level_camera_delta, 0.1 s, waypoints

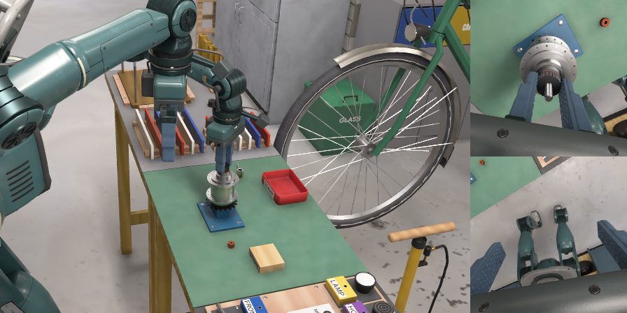R -77 488 859, 0 100 0, 5 0 -100, 110. L 23 746 1192, 0 100 -1, -45 0 -89, 27. Base. Camera 904, 3 52 85, 100 -7 0

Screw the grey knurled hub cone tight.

R500501500 L500501500501604500490 B500500500
